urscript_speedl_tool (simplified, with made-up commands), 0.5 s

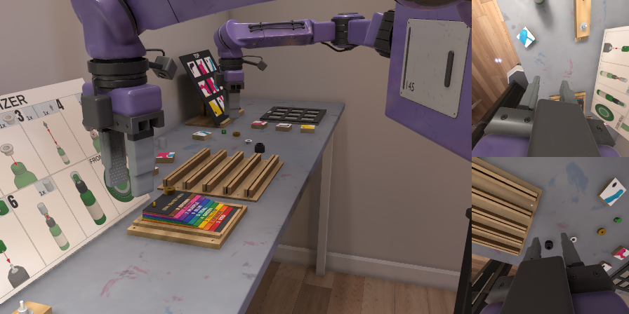R -15 293 1273, 0 100 0, -27 0 96, 42. L -138 211 539, 0 100 0, -77 0 64, 42. Base. Camera 1273, 0 32 95, 100 1 0

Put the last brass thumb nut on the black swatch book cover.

right: speedl(in_tool([-0.076, 0.216, 0.051, 0.01, 0.00, 0.25]), a=5)
right: rq_move(141)
left: speedl(in_tool([0.000, 0.000, 0.000, 0.00, 0.00, 0.00]), a=5)
left: rq_move(141)
set_base([0.000, 0.000, 0.000])
